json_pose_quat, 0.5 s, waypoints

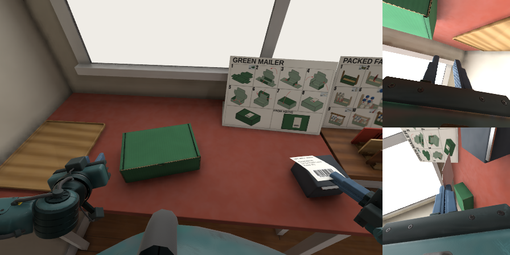R 291 -404 165, 93 29 -20, -22 2 -98, 0. L 442 221 154, 88 9 -46, -12 99 -3, 30. Base. Head -8 44. Camera 110 -11 570, 71 -10 -70, -14 -99 0
{"right": {"position": [0.291, -0.404, 0.165], "rotation": [0.524, -0.606, 0.484, -0.354], "gripper": 0.000}, "left": {"position": [0.442, 0.221, 0.154], "rotation": [0.521, -0.058, 0.852, 0.019], "gripper": 0.030}, "base": [0.000, 0.000, 0.000], "head": [-0.136, 0.773]}

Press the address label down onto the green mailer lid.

{"right": {"position": [0.377, -0.230, 0.165], "rotation": [0.531, -0.615, 0.474, -0.340]}}
